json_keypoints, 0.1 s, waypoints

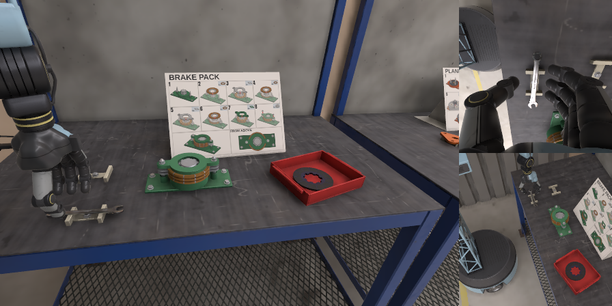R 522 -46 73, 6 0 -100, 100 -7 6, 52, tips 0 -45 176, 30 31 178, 0 31 178, -30 32 178. Base. Camera -1 -283 447, 84 -24 -49, -25 -97 4
{"arm": {"points": [515.6, -45.5, 192.4, 486.4, -43.3, 70.6, 558.2, -48.7, 74.6], "thumb": [0.0, -44.7, 175.9], "index": [30.3, 31.4, 178.1], "middle": [0.0, 30.7, 178.3], "ring": [-30.3, 31.9, 178.2]}, "base": [0.0, 0.0, 0.000]}

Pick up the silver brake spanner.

{"arm": {"points": [515.3, -45.5, 190.7, 493.2, -43.8, 69.2, 551.4, -48.2, 72.7], "thumb": [0.0, -34.7, 176.0], "index": [30.3, 28.4, 178.1], "middle": [0.0, 27.9, 178.4], "ring": [-30.3, 27.3, 178.2]}, "base": [0.0, -0.1, 0.000]}
